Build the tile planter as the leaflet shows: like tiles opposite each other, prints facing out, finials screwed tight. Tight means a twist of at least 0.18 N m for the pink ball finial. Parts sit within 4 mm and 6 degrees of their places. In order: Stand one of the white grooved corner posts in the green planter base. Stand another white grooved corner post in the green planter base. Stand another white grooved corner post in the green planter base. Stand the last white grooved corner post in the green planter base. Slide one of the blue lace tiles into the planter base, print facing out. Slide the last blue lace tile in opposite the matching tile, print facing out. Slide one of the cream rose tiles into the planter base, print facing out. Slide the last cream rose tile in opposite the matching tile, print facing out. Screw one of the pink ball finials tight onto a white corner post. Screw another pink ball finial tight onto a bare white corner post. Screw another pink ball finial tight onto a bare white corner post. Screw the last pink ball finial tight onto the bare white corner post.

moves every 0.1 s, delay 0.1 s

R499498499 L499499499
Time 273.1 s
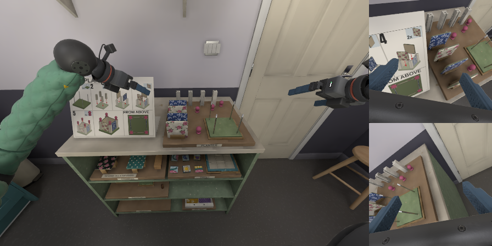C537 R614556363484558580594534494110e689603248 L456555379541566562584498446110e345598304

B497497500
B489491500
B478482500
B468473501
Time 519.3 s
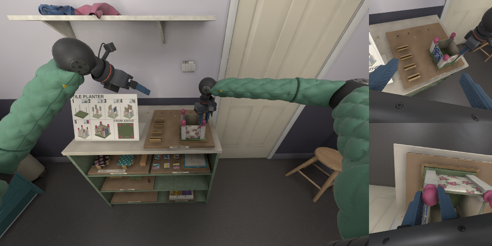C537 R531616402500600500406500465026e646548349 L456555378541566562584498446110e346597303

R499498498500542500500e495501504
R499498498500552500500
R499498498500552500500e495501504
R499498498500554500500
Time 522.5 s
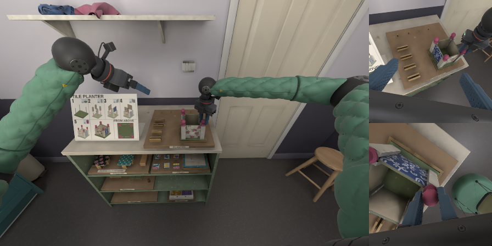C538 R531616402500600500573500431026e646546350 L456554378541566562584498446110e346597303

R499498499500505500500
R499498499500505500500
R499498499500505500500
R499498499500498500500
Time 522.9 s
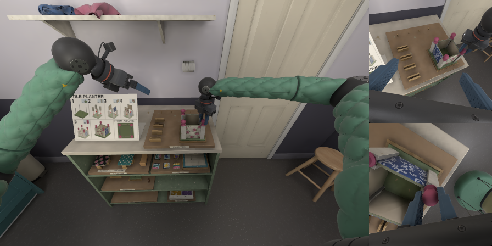C537 R531616402500600500567500426025e646546350 L456554378541566562584498446110e346597303

hold
hold
hold
hold
R499498499500507500500
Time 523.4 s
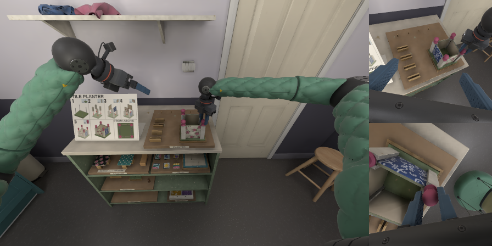C537 R531616402500600500569500428025e646546350 L456554378541566562584498446110e346597303

R499498499500514500500
R499499499500511500500
hold
hold
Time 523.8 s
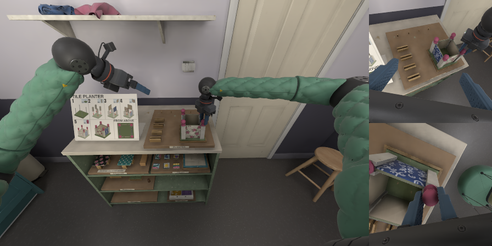C537 R531616402500600500560500420026e645547350 L456554378541566562584498446110e346597303

R499498499501501500534
hold
R499499499500501500500
hold
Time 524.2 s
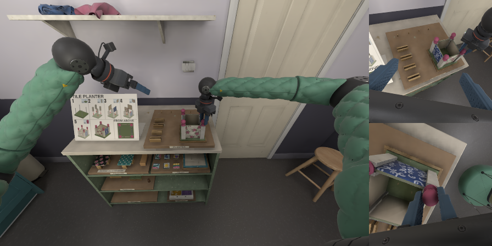C537 R531616402500600500559500419046e645547350 L456554378541566562584498446110e346597303

hold
hold
R500496498
R500489498
R500479499
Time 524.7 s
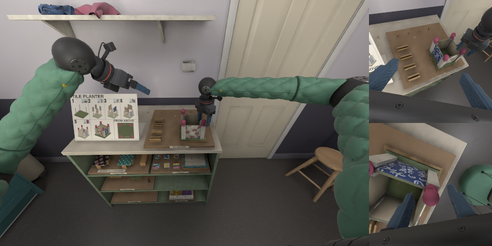C537 R531614402500600500559500419060e646546349 L456554378541566562584498446110e346597303

R501467499501498499500e496488502
R504461499502495498500e496484501
R508468499503490497500e499488499
R511479500504485495500e500493499
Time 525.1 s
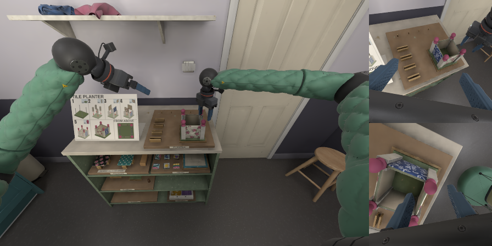C537 R533602402502600502563500422060e647540348 L456554378541566562584498446110e346597303

R513487501504483495500e502496498
R513491501505483495500e503496497
R514495500506484495500
R513496500506484496500
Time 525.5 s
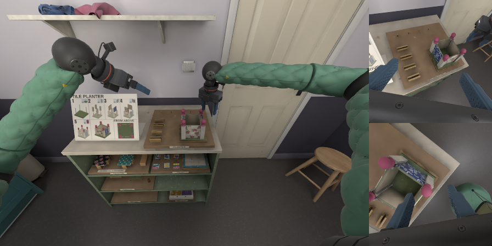C537 R538597403508599510581500441060e650537345 L456554378541566562584498446110e346597303

R512496501506483497500
R512496501506483497500
R512496500506484497500
R512497501507484497500
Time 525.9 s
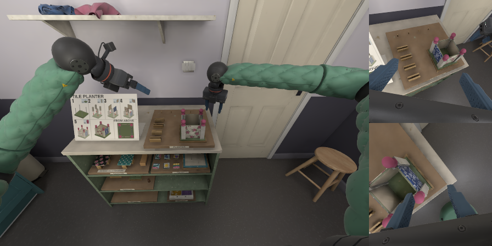C537 R544596404508597521593500463060e656538340 L456554378541566562584498446110e346597303

R511497501507483498500
R511497501507483499500e511502488
R511497500507483499500
R511497500507483499500
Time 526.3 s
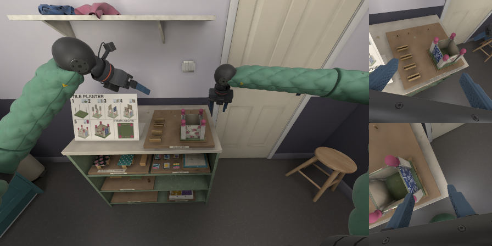C537 R550595405504594533599500489060e663539332 L456554378541566562584498446110e346597303

R510497500507484500500
R510497501507484501500
R510498501507483501500
R510498500507483501500
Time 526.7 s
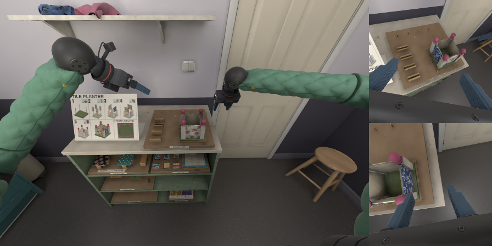C537 R555595406494590543599500514060e671543323 L456554378541566562584498446110e345597303

R509497500507484502500
R509496499506484502500
R509497499506484502500
R508498499506485503500
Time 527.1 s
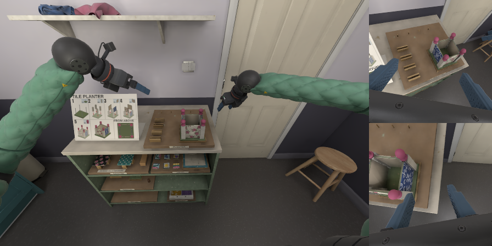C537 R559594406480585548592500539060e679547312 L456554378541566562584498446110e345597303

R505498499504489502500
R503497499502494501500
R501498499501497501500
hold
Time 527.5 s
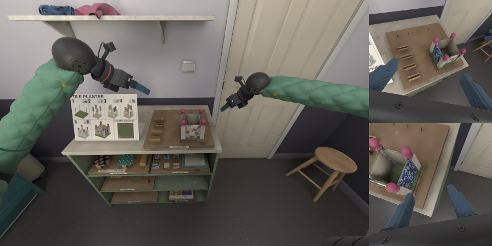C537 R561594406471582549586500552060e681549307 L456554378541566562584498446110e345597303

hold
hold
hold
hold
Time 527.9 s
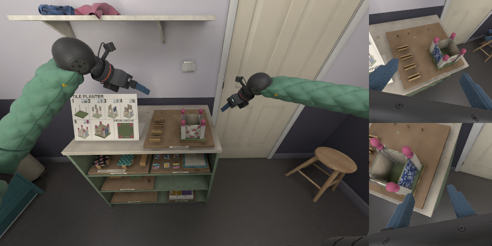C537 R562594406470582549585500552060e682549307 L456554378541566562584498446110e345597303

hold
hold
hold
hold
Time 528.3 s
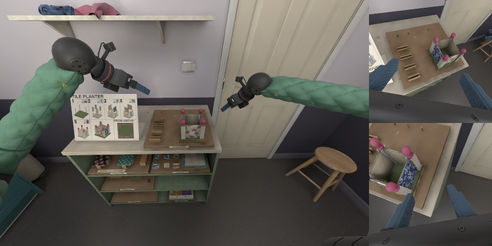C537 R562594406470582549585500552060e682549307 L456554378541566562584498446110e345597303

done
